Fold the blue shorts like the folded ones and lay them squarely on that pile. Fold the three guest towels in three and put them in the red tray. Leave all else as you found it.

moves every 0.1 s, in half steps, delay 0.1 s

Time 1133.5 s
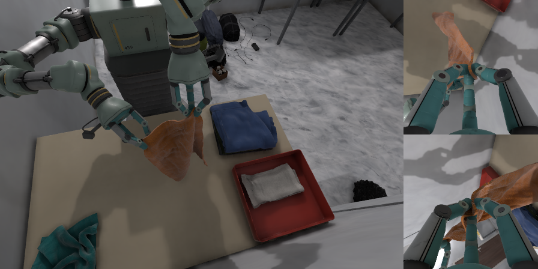C564 R465629305568543440524563573001t500495648i507508648m493507648e356616351 L499605318512591461590473465001t500508647i505494648m495493647e514572405

R492480486490504507500 L502500487494526481500
R491480484490504507500 L504500486492528481500
R494478485491504509500 L502500487494528481500
R494478485491504509500 L502500487494528481500
R496480484491504509500 L501500486493528479500
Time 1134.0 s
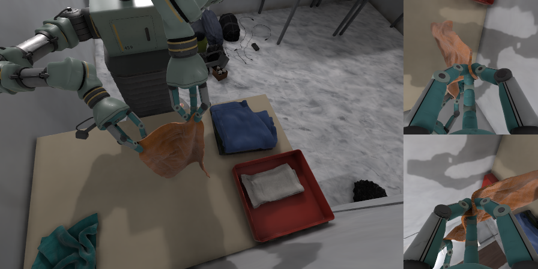C564 R463625301564543436522569569001t500495648i507508648m493507648e357612351 L499605314516587454576459450001t500508647i505494647m495493647e515573405

R493480483492504507500 L503500485493528479500
R495478482492504507500 L503500485493528479500
R496478484492504507500 L503500485494528481500
R496478484490506507500 L503500485492528481500
R496478484490506507500 L505500484492528481500
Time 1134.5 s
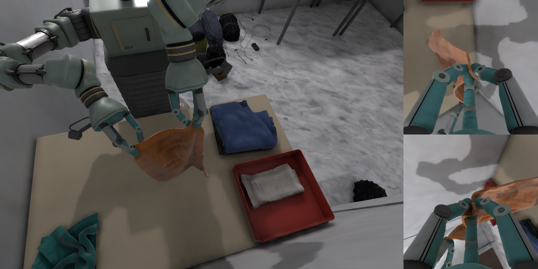C564 R461621297559543432520574564001t500495648i507508648m493507648e359609352 L500606310519582446556446438001t500508647i505494647m495493647e516573405

R496480484490504507500 L506500485494528481500
R498482483491504509500e514482504 L505500484494528481500
R498482483491504509500 L503500485491522484500
R497478481490504507500 L502500483489514488500
R498478483490504507500 L505500484487506489500
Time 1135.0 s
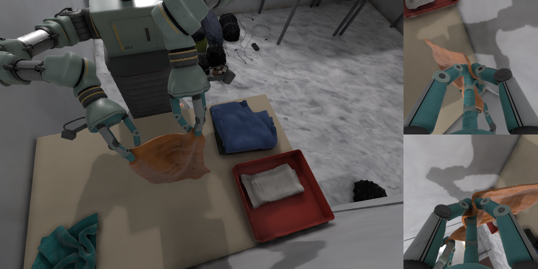C564 R461618293555542427518579558001t500495648i507508648m493507648e361604353 L501606305518577439536437431001t500508647i505494647m495493647e519575405

R498478483490504507500 L504500482488504491500
R498480483491506509500 L504500482488504491500
R498480480491506509500 L504500482486504492500
R498478480490504507500 L504502482486504492500
R501478481490504507500 L504502482486504492500
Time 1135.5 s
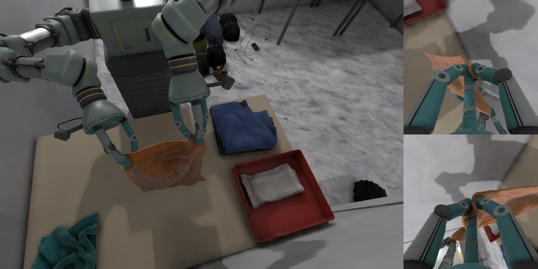C564 R460613287549540422514584552001t500495648i507508648m493507648e364601354 L502607300521568430528427437000t500508647i505494647m495493647e520577404

R499480482490504507500 L504500482488506491500
R498480480491506509500 L503500480488506491500
R498484480490504507500 L503500480488504491500
R500486479490504507500 L503500480488504491500
R500490479490504507500 L503500480488504491500
